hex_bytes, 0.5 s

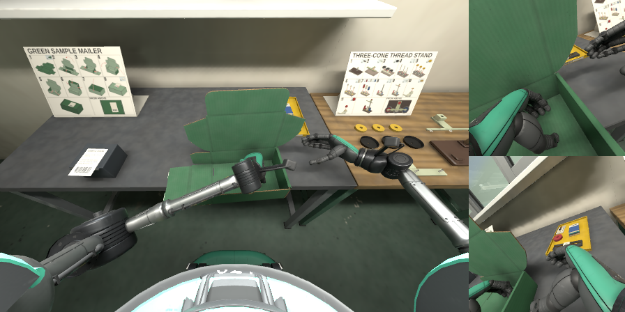R 262 426 344, -91 40 1, 0 -3 100, 82, tips 15 -2 124, 21 96 126, 4 95 125, -12 95 121, -28 97 106. L 101 493 292, 34 94 4, 7 2 -100, 44, tips 15 -17 125, 21 -76 126, 4 -77 126, -14 -78 123, -28 -78 110. Base. Head 0 47. Camera 1304, 0 80 60, 100 0 0

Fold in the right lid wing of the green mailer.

6D35D3AE47B77D27CF2B180180E8037FF7F08028007E880080080080080080080072F8137817A38C481C8AC80080080080080080080080080080F80D7F0800800800800800800800800
